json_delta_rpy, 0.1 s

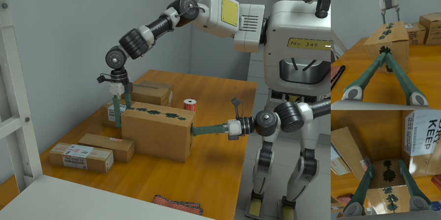R 643 -687 103, 0 8 -100, -100 1 0, 75. L 646 -396 106, 19 -96 -21, -92 -10 -37, 0. Camera 1581 -205 641, -86 -28 -43, -32 95 2

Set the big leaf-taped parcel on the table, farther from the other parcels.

{"right": {"position": {"x": 0.3, "y": 1.2, "z": 0.0}}, "left": {"position": {"x": 0.0, "y": -1.7, "z": 0.3}}}
